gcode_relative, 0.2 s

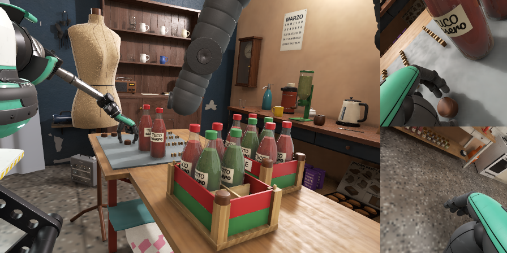R 354 -423 359, 0 1 -100, 94 -35 -1, 96, tips 15 -12 123, 21 106 124, 4 106 125, -13 107 122, -28 104 102. L 351 698 28, 0 0 -100, -100 7 0, 45, tips 15 -17 125, 24 -77 126, 6 -77 126, -10 -40 64, -22 -40 57. Base. Camera 262 -520 368, 31 93 -21, 95 -31 6

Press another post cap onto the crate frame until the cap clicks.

T2 G91 G1 X0.0 Y0.0 Z0.0 A0.0 B0.0 C0.0 S45.9
T2 M100 (ring) 0.3 0.1 0.9
